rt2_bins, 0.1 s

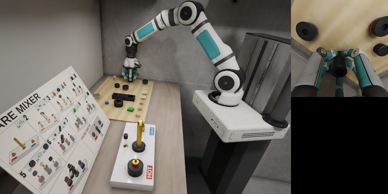R 479 -445 37, 0 0 -100, 90 -43 0, 28, tips 0 -22 147, 20 -7 146, 13 18 146, -13 17 146, -21 -7 146. Base. Camera 577 654 501, -17 -86 -48, -99 15 7

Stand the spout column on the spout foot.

0 128 138 136 128 128 130 234 128 128 128 129 127 128 128 128 129 128 128 128 128 128 128 128 128 128
